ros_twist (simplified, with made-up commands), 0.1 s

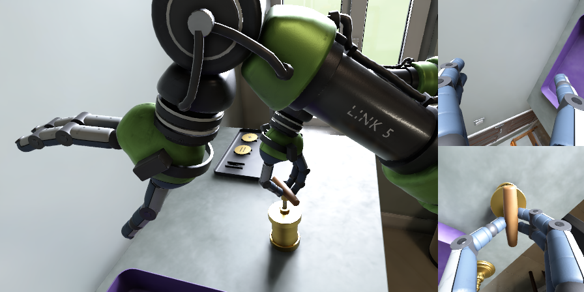R 522 19 170, -5 -5 -100, -73 -68 7, 12, tips 0 -14 144, 12 15 147, -12 15 146. L 682 343 406, 87 18 -46, -45 -9 -89, 126, tips 0 75 145, 12 -74 147, -12 -74 147. Base. Camera 429 525 598, 37 -78 -51, -93 -36 -12

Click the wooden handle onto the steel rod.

right_twist: {linear: {x: 0.000, y: 0.000, z: -0.021}, angular: {x: 0.00, y: 0.00, z: 0.00}}
right_gripper: {position: 0.000}
right_thumb: {thumb_x: 0.000, thumb_y: -0.011, thumb_z: 0.010}
right_index: {index_x: 0.000, index_y: 0.000, index_z: 0.000}
right_middle: {middle_x: 0.000, middle_y: -0.011, middle_z: -0.006}
left_twist: {linear: {x: 0.000, y: 0.000, z: 0.000}, angular: {x: 0.00, y: 0.00, z: 0.00}}
left_gripper: {position: 0.126}
left_thumb: {thumb_x: 0.000, thumb_y: 0.000, thumb_z: 0.000}
left_index: {index_x: 0.000, index_y: 0.000, index_z: 0.000}
left_middle: {middle_x: 0.000, middle_y: 0.000, middle_z: 0.000}
cmd_vel: {linear: {x: 0.000, y: 0.000}, angular: {z: 0.00}}
